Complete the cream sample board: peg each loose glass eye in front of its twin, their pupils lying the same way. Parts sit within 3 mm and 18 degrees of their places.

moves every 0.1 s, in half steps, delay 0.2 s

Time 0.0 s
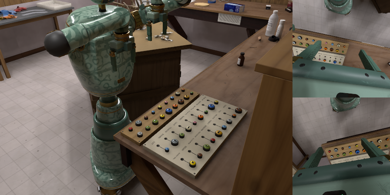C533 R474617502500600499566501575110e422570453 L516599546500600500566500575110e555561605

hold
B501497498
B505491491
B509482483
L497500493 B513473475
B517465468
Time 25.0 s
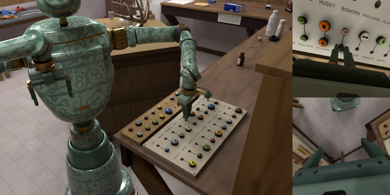C533 R414618433499600499590501545110e348570407 L546669469500600500435500424015e545592538

L500510500
L500510500
L500512500
L500512500
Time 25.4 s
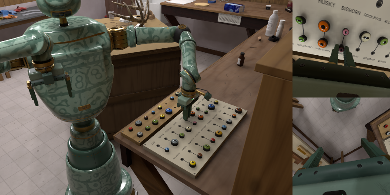C533 R414618433499600499590501544110e348570407 L546671469500600500435500424015e545592538

L500508500
hold
hold
L500500500
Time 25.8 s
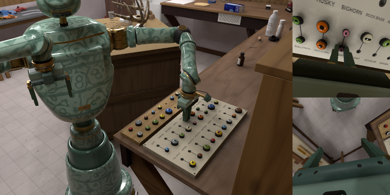C533 R414617433499600499590501545110e348570407 L546673469500600500435500424015e545593537

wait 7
L500500500500500500532
hold
hold
hold
L498496501
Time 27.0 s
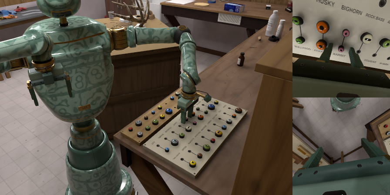C533 R414618433499600499590501545110e348570407 L546673469500600501435500424047e545593537

L498484501
L497474503
L489468511
L476466522
L457472538
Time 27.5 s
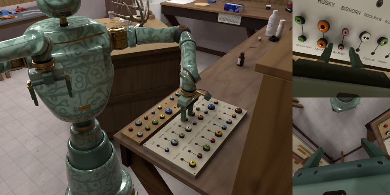C533 R414617433499600499590501545110e348570407 L546671469500600500435500424047e545592538

L442484550500500500500
L436500555
L439514552
L454528542
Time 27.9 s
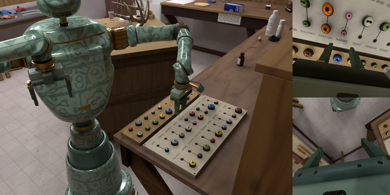C533 R414618433499600499590501545110e348570407 L537665477500600500435500424047e544592547

L472534526
L487530511
L495522504
L498512501
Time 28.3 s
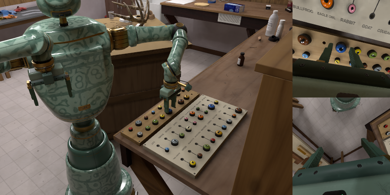C533 R414617433499600499590501544110e348570407 L527670485500600500435500424047e543594553

hold
hold
L500500500500500500460
L500500500500500500460
